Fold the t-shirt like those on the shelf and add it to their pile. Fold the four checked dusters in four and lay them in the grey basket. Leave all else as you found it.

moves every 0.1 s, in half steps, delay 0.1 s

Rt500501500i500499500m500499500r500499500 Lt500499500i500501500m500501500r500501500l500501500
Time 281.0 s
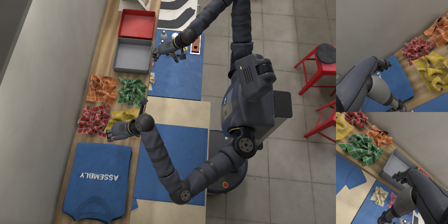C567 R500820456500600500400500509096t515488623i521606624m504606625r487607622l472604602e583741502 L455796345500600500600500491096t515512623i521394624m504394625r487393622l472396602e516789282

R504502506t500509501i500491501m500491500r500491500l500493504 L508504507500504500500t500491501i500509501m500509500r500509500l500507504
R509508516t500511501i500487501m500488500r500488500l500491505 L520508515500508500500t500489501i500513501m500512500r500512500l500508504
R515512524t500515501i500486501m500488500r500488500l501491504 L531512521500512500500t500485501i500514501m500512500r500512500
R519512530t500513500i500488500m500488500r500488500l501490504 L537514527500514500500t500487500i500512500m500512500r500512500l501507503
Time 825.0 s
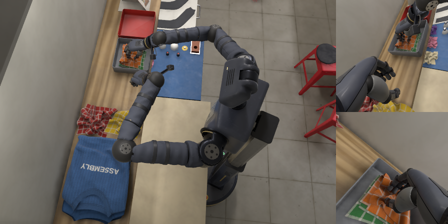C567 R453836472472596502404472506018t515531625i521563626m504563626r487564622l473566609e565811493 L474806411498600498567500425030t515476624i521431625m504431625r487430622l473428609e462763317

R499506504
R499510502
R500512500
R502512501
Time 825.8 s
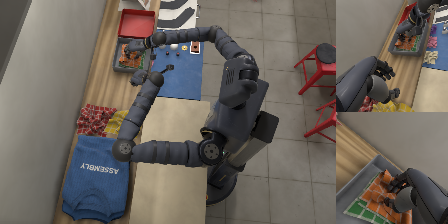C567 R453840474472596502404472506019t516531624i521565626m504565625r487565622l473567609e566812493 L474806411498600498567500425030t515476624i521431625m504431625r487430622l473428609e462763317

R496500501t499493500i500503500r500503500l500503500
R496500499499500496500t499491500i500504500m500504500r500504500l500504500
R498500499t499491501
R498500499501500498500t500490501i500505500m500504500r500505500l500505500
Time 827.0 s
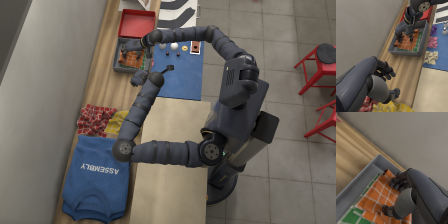C567 R451839474480598501402480506052t515511624i521578626m504578626r487579622l472581610e561810492 L474806411498600498567500425030t515476624i521431625m504431625r487430622l473428609e462763317

R498500499501500498500t500492500i500505500m500504500r500505500l500505500
R498502499499500496500m500504500
Rt501493499i500505500m500505500r500505500l500504500
R497500501501500498500t501494499
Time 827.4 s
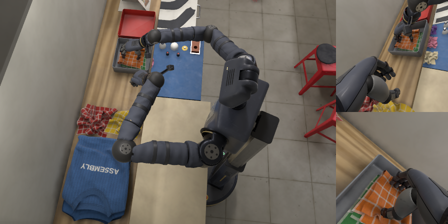C567 R450839473483599501402483506063t515505624i521583626m504583626r487584622l472587610e559810491 L474806411498600498567500425030t515476624i521431625m504431625r487430622l473428609e462763317

R497500501t501492499i500505500m500505500r500505500l500504499
R496500499501500498500
Rt500496500
Rt500498501
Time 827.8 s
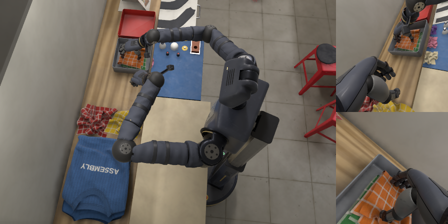C567 R450839474485599502401485506073t515500623i521588626m504588626r487589622l472591609e558809491 L474806411498600498567500425030t515476624i521431625m504431625r487430622l473428609e462763317

Rt500505501i500499500m500499500r500494500l500495501
Rt500513501i499496500m500497499
Rt500520500i499492500m500495499
Rt501521499i499491499m500494499l500498500
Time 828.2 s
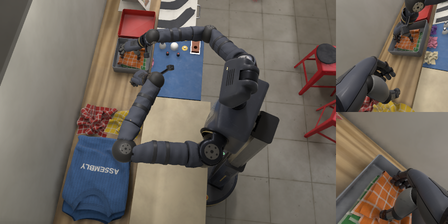C567 R450839473485599502401485506071t515502624i521588626m504588625r487585622l472587610e557809491 L474806411498600498567500425030t515476624i521431625m504431625r487430622l473428609e462763317

Rt501513499i500493499m500494500r500496500l500496500
Rt500506499i500494499m500492500r500491500l500491500
Ri500495500m500493500r500490500l500490500
R500500500t499499500m500494500r500491500l500492499
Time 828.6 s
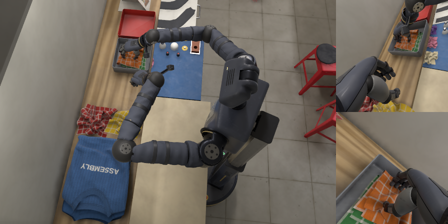C567 R450839473485599502401485506043t516521624i520578625m504580625r487580622l472582610e558809491 L474806411498600498567500425030t515476624i521431625m504431625r487430622l473428609e462763317

Rr500496500
R498498499498500499500t500497500i501501500m500500501r500501500l500501500
R497496501t500496501i501503501m500502501r500505500l500506500
R497492501t500495501m500503501r500506500
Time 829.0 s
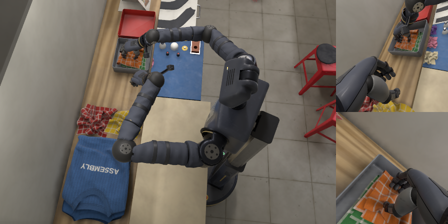C567 R449839473485599501401485506039t515520624i521575625m504575625r487573622l472574609e557809491 L474806411498600498567500425030t515476624i521431625m504431625r487430622l473428609e462763317

R500488500i500502500m500502500l500504500
R500484500
R500482500e496484505
R500480500501500498500e494482504
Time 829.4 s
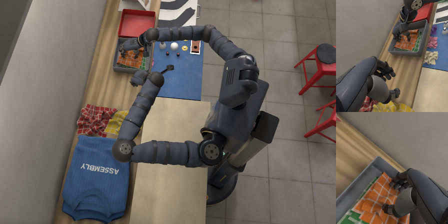C567 R449837474485599501401485506047t515516625i521577625m504578625r487578622l472580609e557808491 L474806411498600498567500425030t515476624i521431625m504431625r487430622l473428609e462763317

R500478500t500506500i500495500m500495500r500495500l500495500
R501476498
R505472498501498498500t500506500m500495500r500495500l500495500
R509468499t500505500i500495500m500495500r500495500l501495500
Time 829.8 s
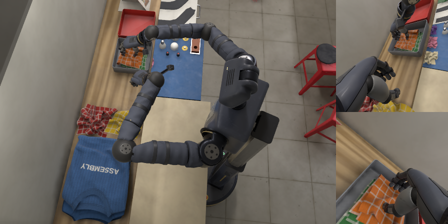C567 R449832474486599501401486506040t515519625i521574625m504574625r487575622l472577609e556805492 L474806411498600498567500425030t515476624i521431625m504431625r487430622l473428609e462763317

R511464499499498497500t500505499i500498500m500499500
R513462498499496497500t500502500i500498500m500498500
R515462499501496498500t500506499i500498500m500498500
R515464499501496496500t501511498i500494499m500496499
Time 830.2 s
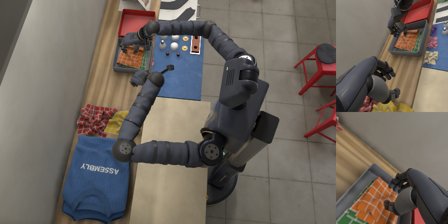C567 R451825473488599501401488504031t515525624i521571625m504571625r487570622l473572609e556802493 L474806411498600498567500425030t515476624i521431625m504431625r487430622l473428609e462763317

R516468497499496496500t500499500i500499500m500499500
R518470498499498496500
R520474496499498496500
R525478496501498496500m500501500
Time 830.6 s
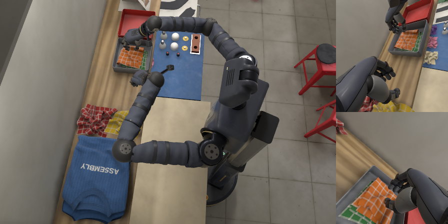C567 R455817473490600501400490502026t516528624i521568625m504569625r487570622l473572609e556798494 L474806411498600498567500425030t515476624i521431625m504431625r487430622l473428609e462763317

R532478494501498496500
R536478493502498494500
R541480491502498494500
R544484490502498494500
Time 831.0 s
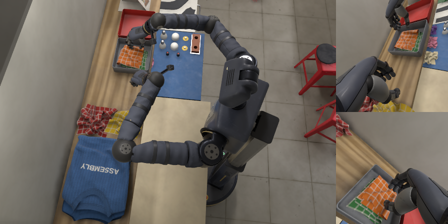C567 R462812472494600502400494500030t515524624i521569625m504569625r487570622l473572609e559796496 L474806411498600498567500425030t515476624i521431625m504431625r487430622l473428609e462763317

R544484490502498494500
R542484489502498494500
R535488491502498494500
R527490495
